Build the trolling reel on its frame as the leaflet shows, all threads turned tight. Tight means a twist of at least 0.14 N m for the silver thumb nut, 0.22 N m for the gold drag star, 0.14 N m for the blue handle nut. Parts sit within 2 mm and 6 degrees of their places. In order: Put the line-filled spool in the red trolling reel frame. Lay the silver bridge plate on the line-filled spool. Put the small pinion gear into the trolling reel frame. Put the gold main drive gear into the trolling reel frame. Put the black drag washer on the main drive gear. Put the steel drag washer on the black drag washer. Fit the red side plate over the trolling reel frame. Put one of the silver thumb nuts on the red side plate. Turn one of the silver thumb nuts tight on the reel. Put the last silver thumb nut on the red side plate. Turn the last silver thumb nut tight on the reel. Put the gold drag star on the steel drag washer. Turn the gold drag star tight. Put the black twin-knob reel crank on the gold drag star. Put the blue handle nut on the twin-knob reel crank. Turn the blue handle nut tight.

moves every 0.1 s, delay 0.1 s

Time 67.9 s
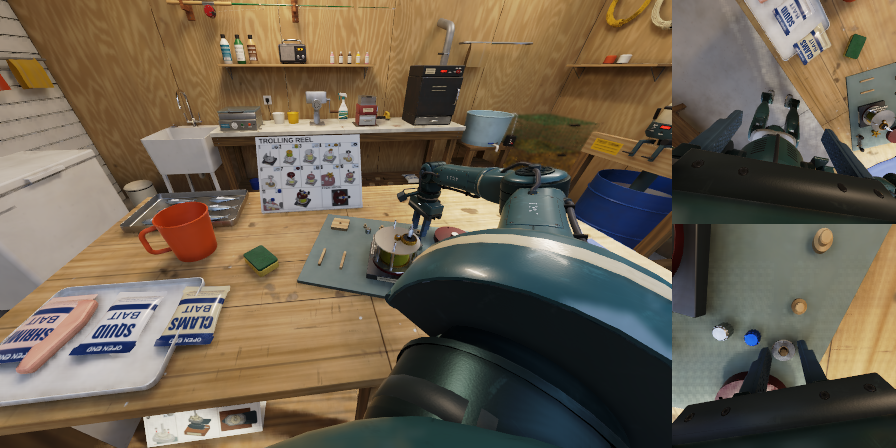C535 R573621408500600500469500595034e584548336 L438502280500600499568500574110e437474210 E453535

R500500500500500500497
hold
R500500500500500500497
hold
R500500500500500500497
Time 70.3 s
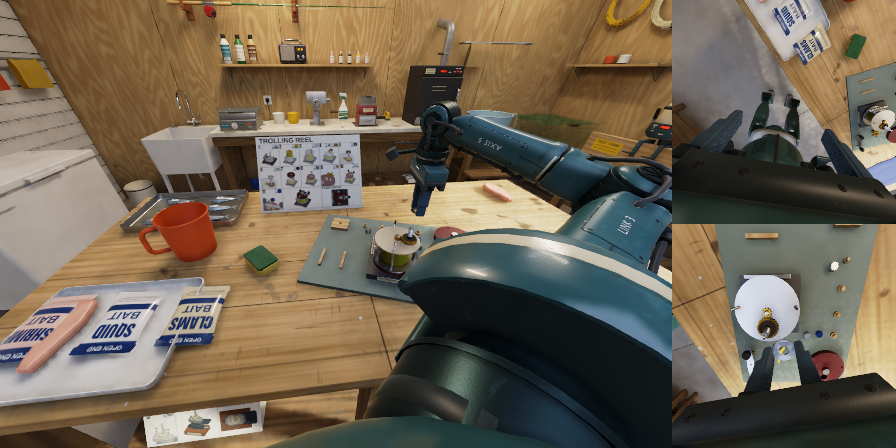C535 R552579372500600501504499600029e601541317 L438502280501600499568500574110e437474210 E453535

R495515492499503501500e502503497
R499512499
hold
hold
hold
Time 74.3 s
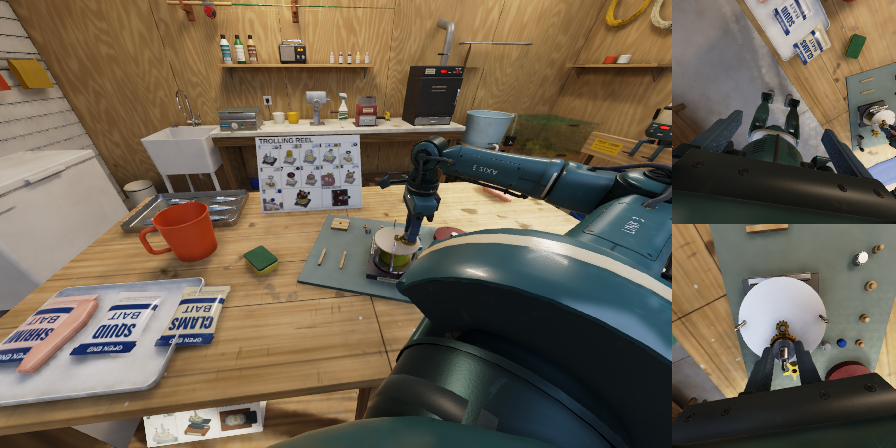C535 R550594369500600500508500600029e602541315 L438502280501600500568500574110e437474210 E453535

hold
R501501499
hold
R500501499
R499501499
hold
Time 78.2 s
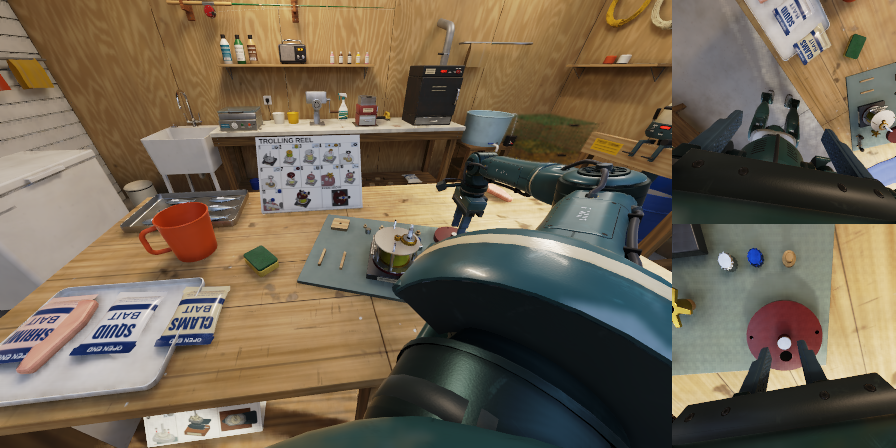C535 R599611398500600499509501600037e596543324 L438502280501600500568500574110e437474210 E453535

R498514501
R499517501500499500500
R500514500
R500508499
hold
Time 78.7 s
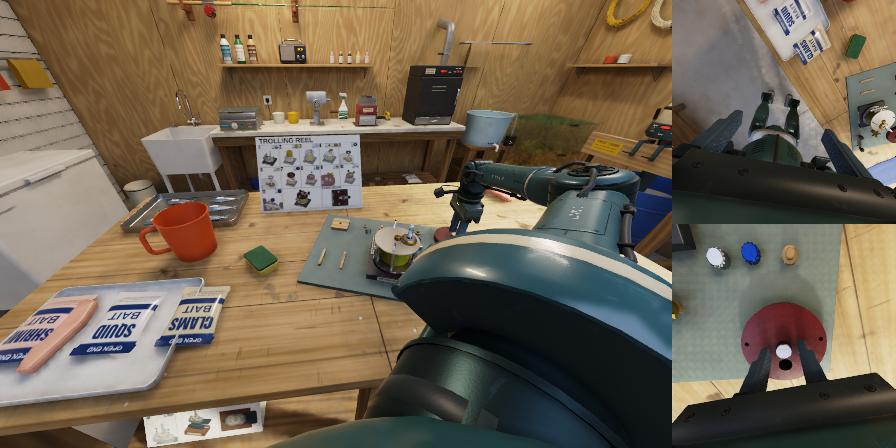C535 R599617398500600500508500600037e595544325 L438502280501600499568500574110e437474210 E453535

hold
R500500501500500500463
hold
R500500500
hold
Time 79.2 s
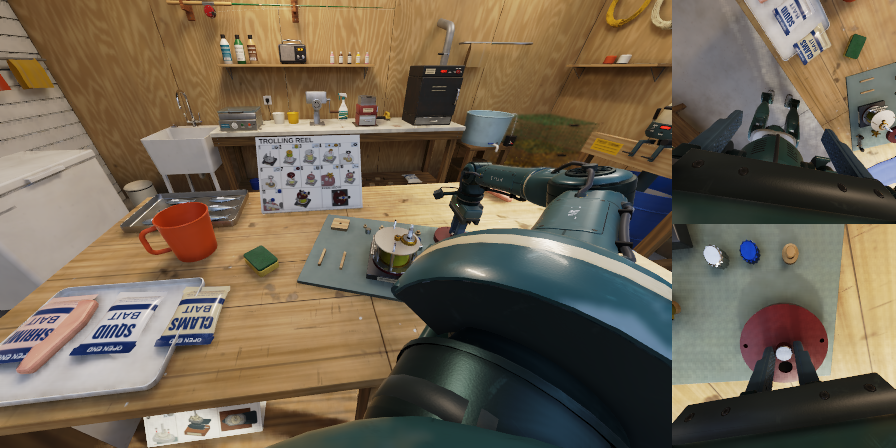C535 R599618398500600500508500600022e595544326 L438502280500600499568500574110e437474210 E453535

hold
hold
R500489500e504503497
R500477500
R500464500
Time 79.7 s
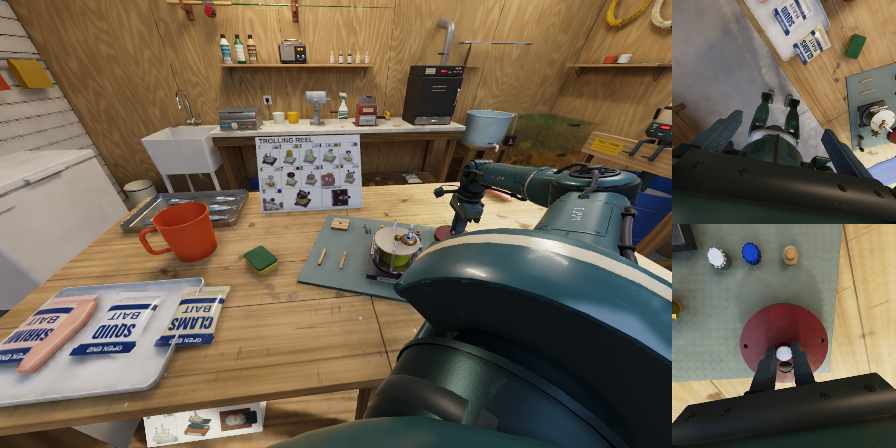C535 R599613398500600500508500600021e596544324 L438502280500600499568500574110e437474210 E453535

R499454500
R495448498
R490448495
R479454490
R467463484
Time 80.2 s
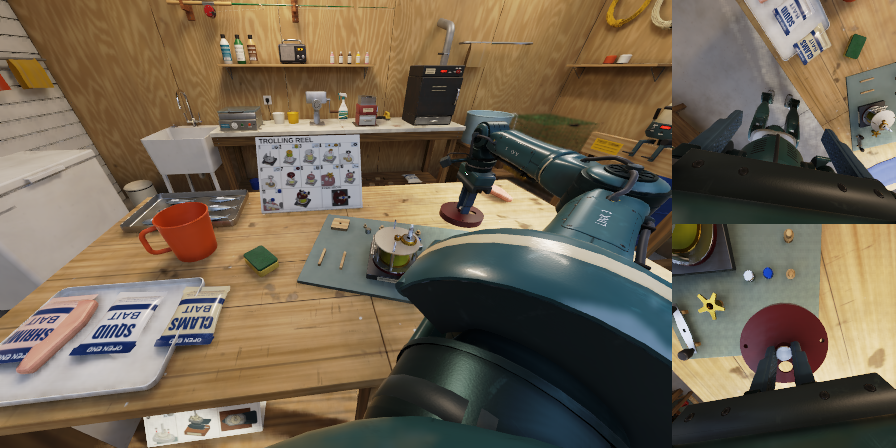C535 R596590397500600500508500600021e597542322 L438502280500600499568500574110e437474210 E453535

R458473479e507501490
R453481477e505504493
R451485476
R451486476
R450487475
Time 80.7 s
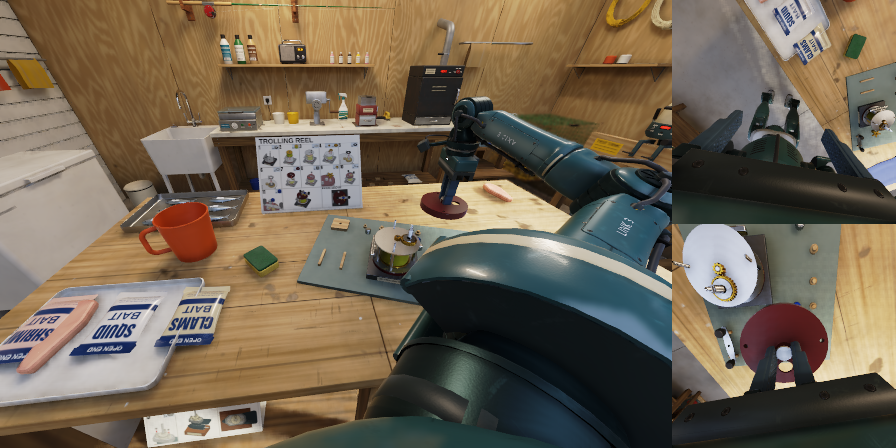C535 R570577384501600500508499600021e600542318 L438502280500600499568500574110e437474210 E453535

R450487475
R450489475
R451495476
R460511481
R471526486
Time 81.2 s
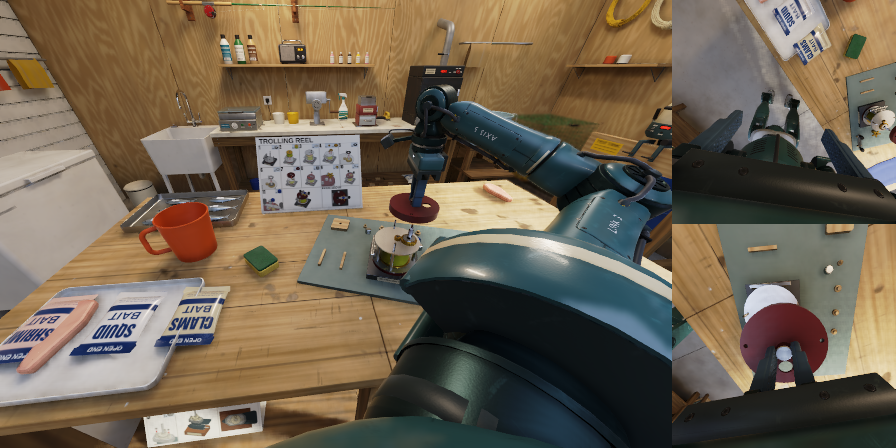C535 R546574372501600501508499600021e597542322 L438502280501600499568500574110e437474210 E453535

R485530492
R495523497
R500512499
R500504500
hold
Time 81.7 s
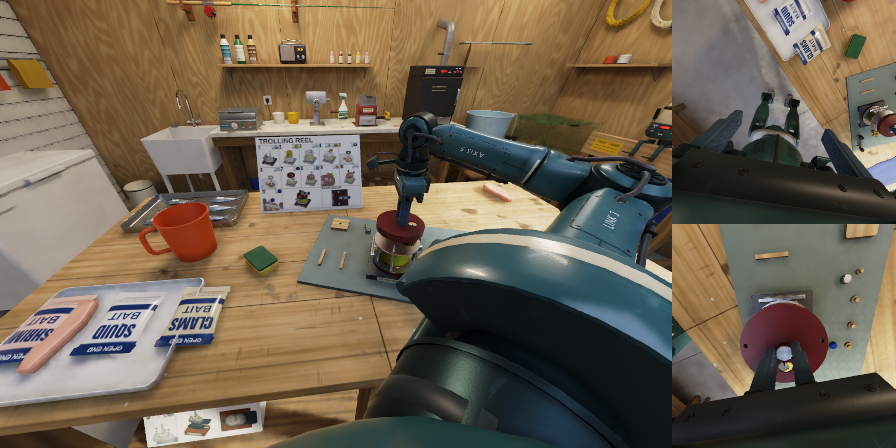C535 R542584370500600500508500600021e598541321 L438502280500600500568500574110e437474210 E453535

hold
R500500500
R501502500
R501504500
R501505500
R501505500
R500505500
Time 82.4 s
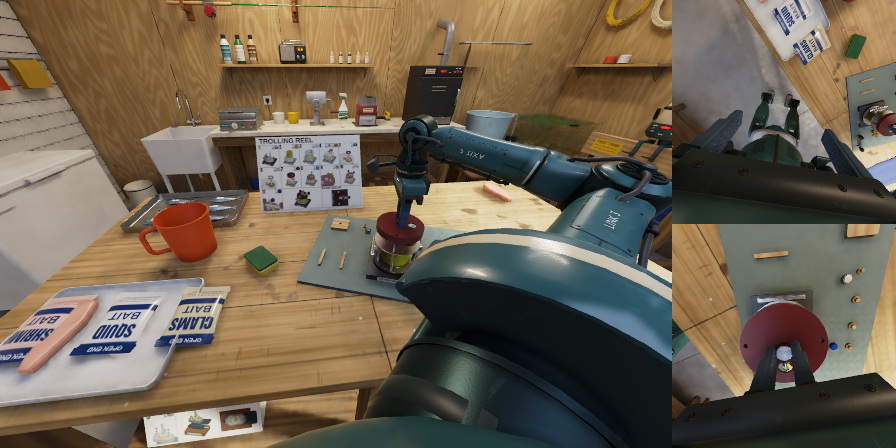C535 R542585370500600500508500600021e598541321 L438502280501600499568500574110e437474210 E453535

R500505500
R500505500
R500505499
R500505499
R500505500
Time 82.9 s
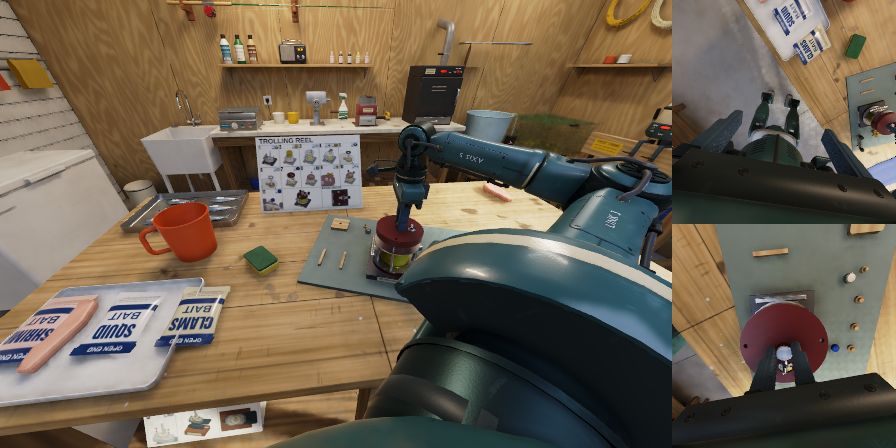C535 R542588370500600500508500600021e598541321 L438502280501600499568500574110e437474210 E453535

R500505500
R500505500
R500505500
R500505500
R500505500
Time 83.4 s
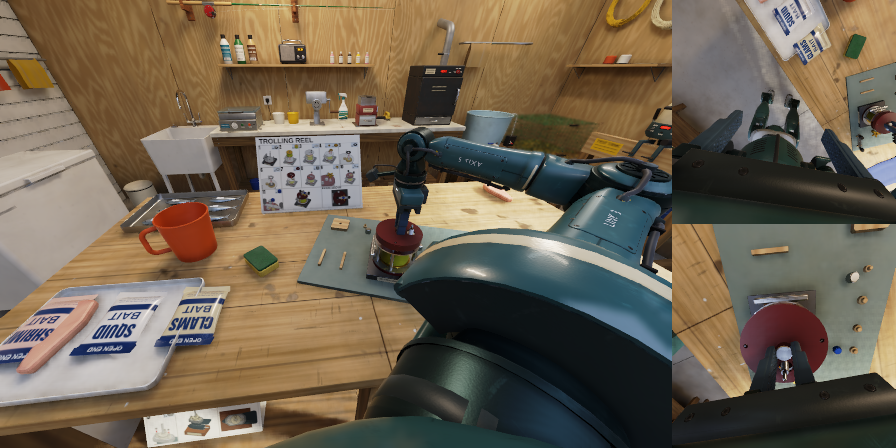C535 R542591370500600500508500600021e598541320 L438502280501600499568500574110e437474210 E453535

R500505500
R500505500
R500505500
hold
R500500500
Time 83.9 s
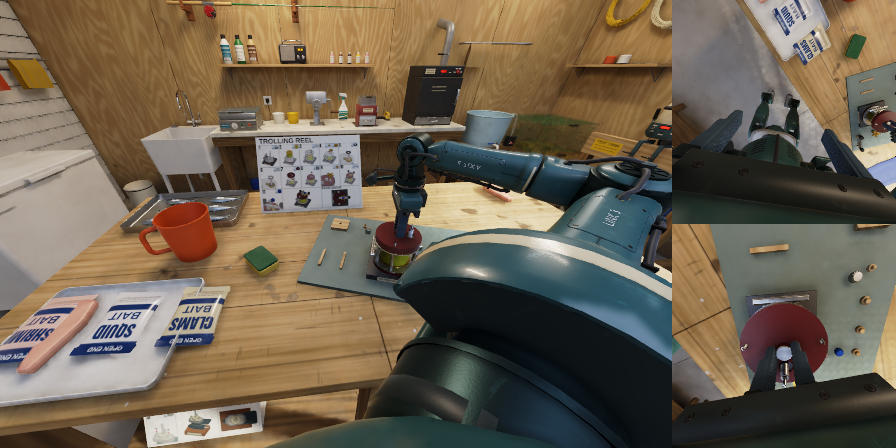C535 R543593370500600500508500600021e599541320 L438502280501600500568500574110e437474210 E453535

hold
hold
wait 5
R500500499
hold
hold
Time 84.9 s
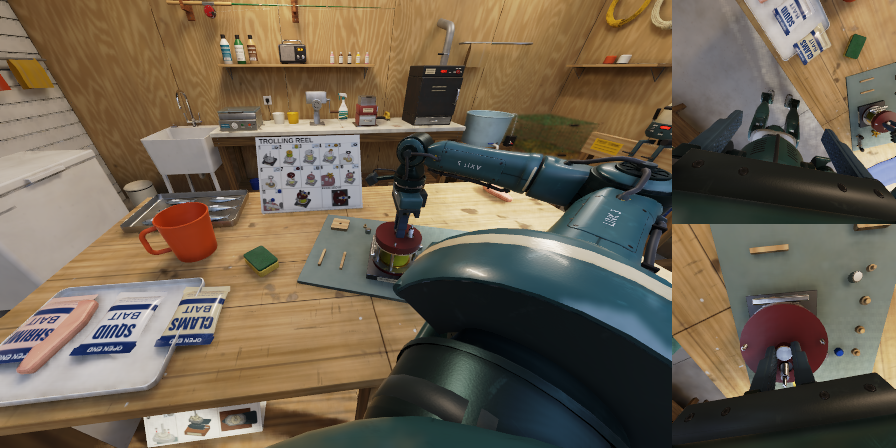C535 R542593370500600500508500600021e599541320 L438502280501600499568500574110e437474210 E453535

hold
R500500500500500500515
hold
hold
hold
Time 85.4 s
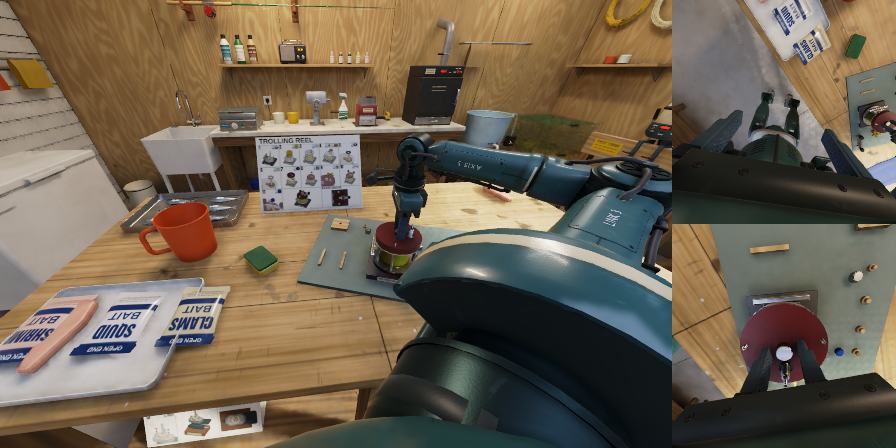C535 R543593370500600500508500600036e599541320 L438502280500600499568500574110e437474210 E453535

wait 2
R500491500
R501481501500503500500
R507472506500516500500
R515470511500530500500
R526478519500540500500
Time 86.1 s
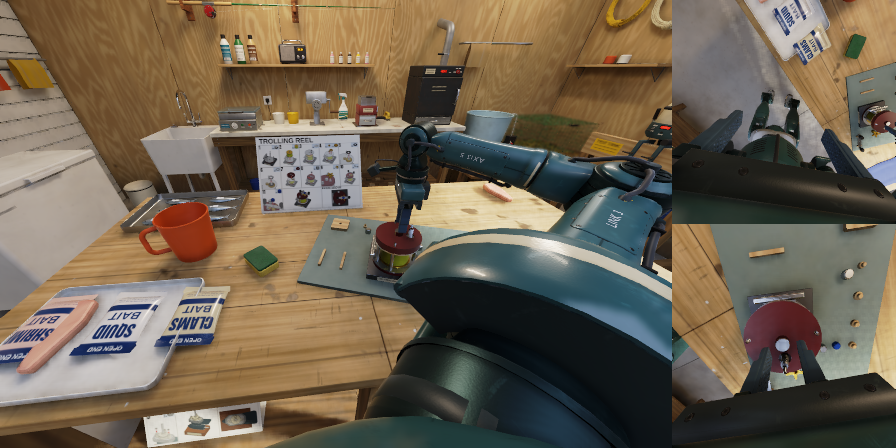C535 R544586371500600500517500598036e599541320 L438502280501600500568500574110e437474210 E453535

R535491526500545500500
R539504529499546499500e500500500
R537513528500546499500e499502502
R531525524500546499500e500502500
R524536518501546499500
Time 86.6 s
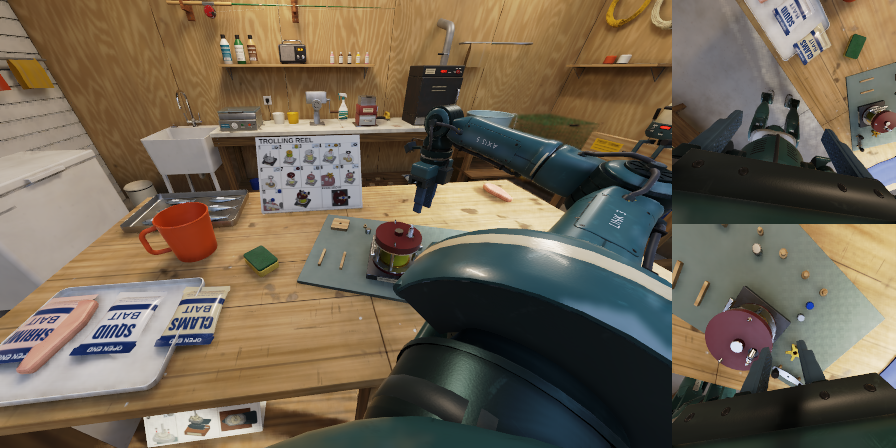C535 R563584385500600499587501549036e599541320 L438502280501600500568500574110e436474210 E453535

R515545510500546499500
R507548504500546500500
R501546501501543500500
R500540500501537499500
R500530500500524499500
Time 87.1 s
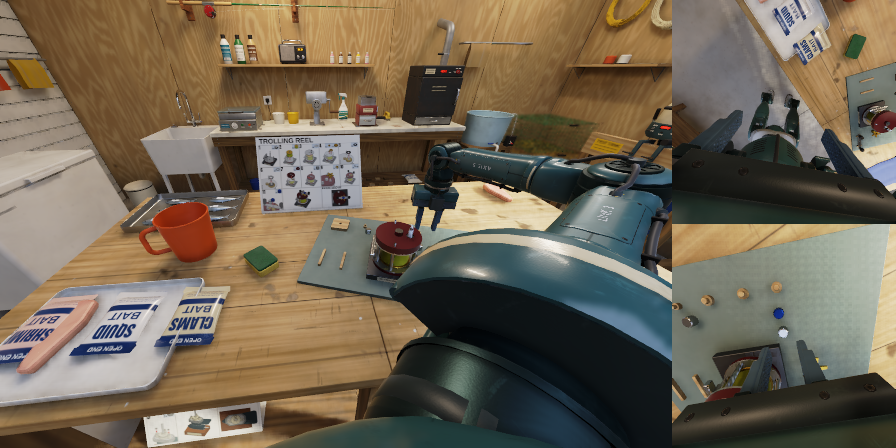C535 R568605389500600499597500476036e598540321 L438502280501600500568500574110e436474210 E453535

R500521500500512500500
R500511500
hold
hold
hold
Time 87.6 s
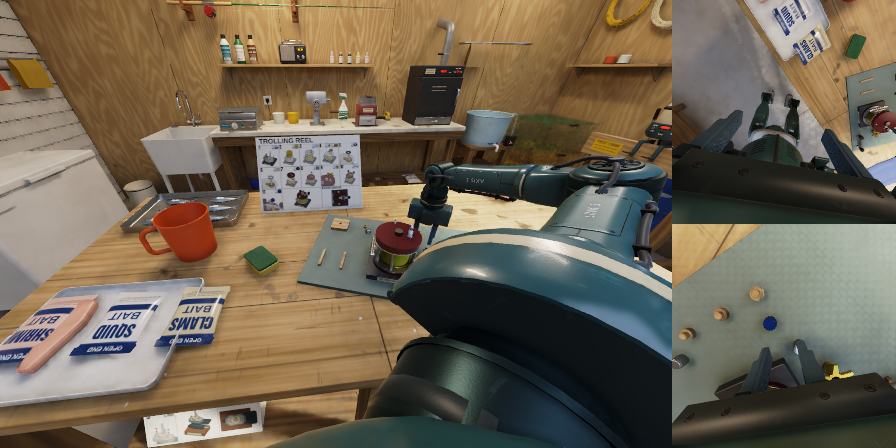C535 R568615389500600500589500454036e597540322 L438502280501600500568500574110e436474210 E453535

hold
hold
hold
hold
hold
